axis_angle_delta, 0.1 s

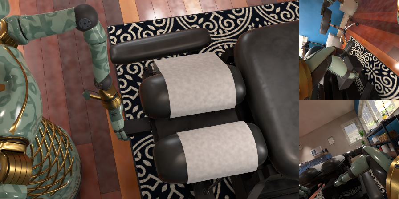R 251 -355 500, 56 82 -10, 78 -49 38, 81, tips 13 -10 103, 18 89 104, 3 90 105. L 370 -14 404, 32 0 -95, 0 100 0, 44, tips 14 -13 105, 19 -68 105, 4 -69 106. Camera 280 -483 1638, 15 41 -90, 98 -21 6

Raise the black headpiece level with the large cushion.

right position: 0.0 0.0 0.0; rotation: -0.55 0.63 -0.55 0.1
left position: 0.0 0.1 -1.8; rotation: 0.08 -1.00 0.00 4.2; gripper: 2.9; thumb: 0.2 -3.7 -1.3; index: -0.2 2.9 -0.8; middle: 0.1 1.6 -0.4
